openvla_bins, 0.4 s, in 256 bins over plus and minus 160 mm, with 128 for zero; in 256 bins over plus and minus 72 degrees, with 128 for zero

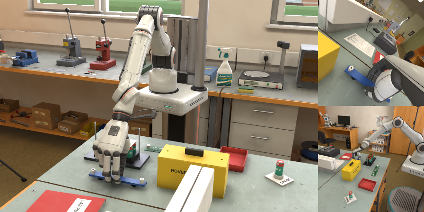R -147 248 1268, -3 94 33, -30 31 -90, 23, tips 22 45 176, 33 90 178, 9 89 178, -15 61 80, -31 59 72. Base. Camera 686, 2 -94 -33

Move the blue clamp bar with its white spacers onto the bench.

128 128 128 128 128 128 44 127 114 131 129 134 130 128 136 131 128 128 128 128 128 128 128 128 128
